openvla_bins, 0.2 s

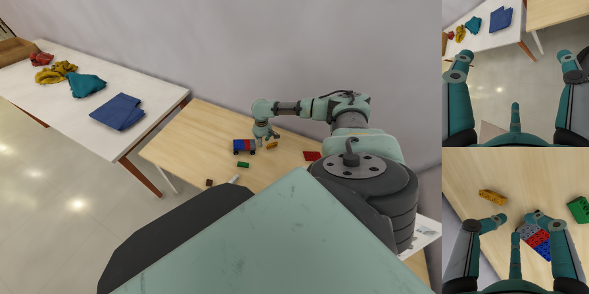R 225 -37 830, 23 52 82, -95 28 9, 36, tips 0 -25 147, 23 13 147, -23 13 147. L -564 185 187, -5 -23 97, 99 10 8, 142, tips 0 82 147, 71 -41 147, -71 -41 147. Base. Head -32 55. Camera 757, 0 -57 -82

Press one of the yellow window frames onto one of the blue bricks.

128 128 129 128 128 128 64 128 128 128 128 128 128 128 128 128 128 127 129 128 128 128 255 128 128 128 128 128 128 128 128 128 128 128 128 128 128
